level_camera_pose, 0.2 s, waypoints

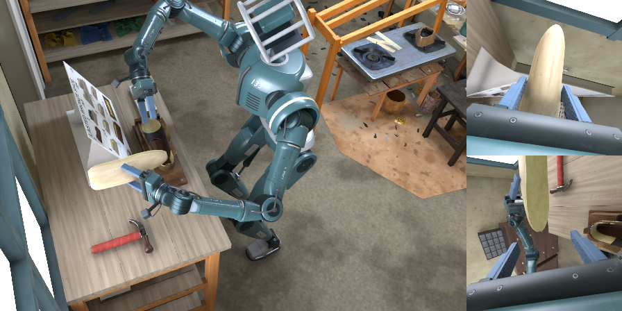R -207 1153 1110, 25 62 -74, -37 77 51, 90. L -261 1228 925, -86 3 50, -4 -100 -1, 62. Base. Camera 1476, 5 77 64, 100 -7 0
R448788528525562426463577551090 L435807481414503550496400499062 B500500500

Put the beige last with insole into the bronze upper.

R449787521520557420477582552090 L442804487416483552507403478052
